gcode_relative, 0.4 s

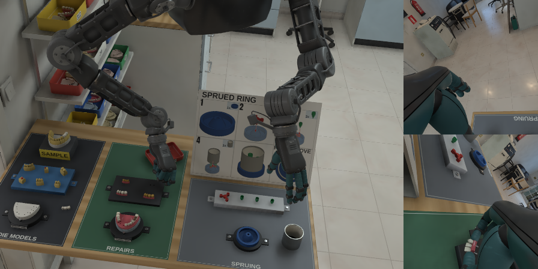R 194 -308 919, 3 -27 -96, 99 15 -1, 9, tips 18 29 106, 18 63 108, 6 44 67, -10 41 60. L 561 -128 1164, -1 -5 -100, -99 11 0, 96, tips 15 12 123, 21 -106 124, 4 -106 125, -13 -107 122. Camera 1199 -797 2053, -65 41 -63, 49 87 6

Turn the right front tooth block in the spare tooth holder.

T1 G91 G1 X-5.5 Y-18.5 Z2.9 A-0.4 B-0.4 C-12.1 S6.8
